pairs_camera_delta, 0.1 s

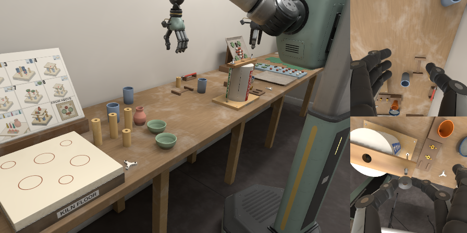R 444 -405 1405, -5 90 43, 34 -39 85, 22, tips 0 -27 145, 23 82 142, 0 12 146, -23 91 138. L -4 -346 1251, -5 90 43, -73 -32 60, 64, tips 0 42 146, 23 -39 147, 0 -40 147, -23 -39 147. Base. Camera 536, 5 -90 -44

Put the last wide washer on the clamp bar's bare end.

R: position x=+0 y=+6 z=+3 grip=-14 thumb thumb_x=+0 thumb_y=+6 thumb_z=-1 index index_x=+0 index_y=+0 index_z=+0 middle middle_x=+0 middle_y=-7 middle_z=-2 ring ring_x=+0 ring_y=+0 ring_z=+0 | L: position x=-1 y=+0 z=+0 grip=+1 thumb thumb_x=+0 thumb_y=+0 thumb_z=+0 index index_x=+0 index_y=-1 index_z=+0 middle middle_x=+0 middle_y=+0 middle_z=+0 ring ring_x=+0 ring_y=+0 ring_z=+0 | base forward=+0 left=+0 turn_left=+0.0
